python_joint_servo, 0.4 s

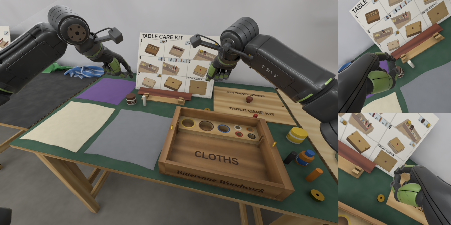R joints 96 13 -70 70 -120 87 -126, 621 -24 146, 0 9 -100, 100 0 0, 0, tips 32 78 94, 29 110 121, 5 40 64, -10 38 59, -22 38 54. L joints 99 59 -70 96 78 -86 37, 532 300 168, -1 -7 -100, -100 0 1, 0, tips 33 -78 95, 29 -110 121, 6 -40 64, -10 -38 59, -22 -38 54. Torso joints 234. Base. Camera 106 21 415, 76 17 -63, 22 -97 0
right.servo_j([1.677, 0.233, -1.227, 1.215, -2.086, 1.510, -2.199])
right.gripper.move(0.000)
right.move_thumb(0.032, 0.078, 0.094)
right.move_index(0.029, 0.110, 0.121)
right.move_middle(0.005, 0.040, 0.064)
right.move_ring(-0.010, 0.038, 0.059)
right.move_little(-0.022, 0.038, 0.054)
left.servo_j([1.730, 1.029, -1.219, 1.684, 1.370, -1.496, 0.654])
left.gripper.move(0.000)
left.move_thumb(0.033, -0.078, 0.095)
left.move_index(0.029, -0.110, 0.121)
left.move_middle(0.006, -0.040, 0.064)
left.move_ring(-0.010, -0.038, 0.059)
left.move_little(-0.022, -0.038, 0.054)
torso.move(0.234)
base.move(0.000, 0.000, 0.000)

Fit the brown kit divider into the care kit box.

right.servo_j([1.657, 0.152, -1.229, 1.072, -2.098, 1.422, -2.220])
right.move_thumb(0.033, 0.079, 0.095)
right.move_middle(0.005, 0.041, 0.064)
left.servo_j([1.714, 0.959, -1.263, 1.435, 1.385, -1.385, 0.499])
torso.move(0.233)
